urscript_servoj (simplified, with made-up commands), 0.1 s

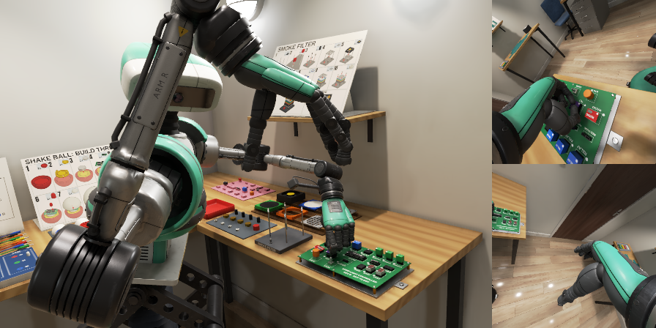R joints -23 80 97 117 99 -115 18, 298 -434 384, 0 -1 -100, 100 0 0, 96, tips 15 -12 123, 21 106 124, 4 106 125, -13 107 122, -28 104 102. L joints 82 35 -81 98 100 -59 -39, 456 -19 33, -3 -4 -100, 8 100 -4, 0, tips 18 -38 106, 19 -56 107, 7 -44 74, -10 -40 66, -21 -39 59. Torso joints 195. Base. Camera 216 -901 486, 4 98 -21, 99 -6 -9
right: servoj([-0.4046, 1.3948, 1.6971, 2.0396, 1.7248, -2.0030, 0.3153])
right: rq_move(0)
right: set_thumb([0.015, -0.012, 0.123])
right: set_index([0.021, 0.106, 0.124])
right: set_middle([0.004, 0.106, 0.125])
right: set_ring([-0.013, 0.107, 0.122])
right: set_little([-0.028, 0.104, 0.102])
left: servoj([1.4252, 0.6166, -1.4080, 1.7150, 1.7374, -1.0327, -0.6879])
left: rq_move(255)
left: set_thumb([0.018, -0.038, 0.106])
left: set_index([0.019, -0.056, 0.107])
left: set_middle([0.007, -0.044, 0.074])
left: set_ring([-0.010, -0.040, 0.066])
left: set_little([-0.021, -0.039, 0.059])
set_torso([0.195])
set_base([0.000, 0.000, 0.0000])

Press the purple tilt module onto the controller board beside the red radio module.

right: servoj([-0.4064, 1.3977, 1.6951, 2.0365, 1.7230, -2.0006, 0.3147])
left: servoj([1.4148, 0.6147, -1.4151, 1.7046, 1.7319, -1.0289, -0.6978])
left: set_thumb([0.018, -0.037, 0.106])
left: set_index([0.018, -0.058, 0.110])
left: set_middle([0.006, -0.043, 0.074])
left: set_ring([-0.010, -0.040, 0.067])
left: set_little([-0.021, -0.040, 0.059])
